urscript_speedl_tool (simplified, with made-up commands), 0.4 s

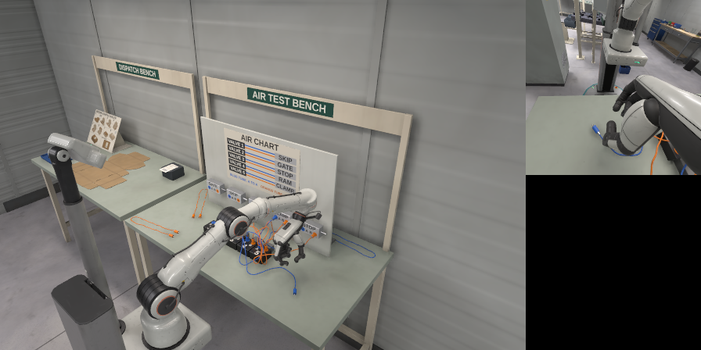R 101 1080 1221, 15 92 -35, -92 0 -39, 14, tips 24 42 155, 25 91 156, 9 61 106, -14 57 94, -30 56 85. Base. Camera 2063, -1 46 89, 100 2 0

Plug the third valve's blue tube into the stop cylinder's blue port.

speedl(in_tool([-0.049, -0.013, 0.161, -0.23, -0.01, 0.53]), a=5)
rq_move(230)
set_thumb([0.000, 0.000, 0.000])
set_index([0.000, 0.000, 0.000])
set_middle([0.000, 0.000, 0.000])
set_ring([0.000, 0.000, 0.000])
set_little([0.000, 0.000, 0.000])
set_base([0.000, 0.000, 0.000])
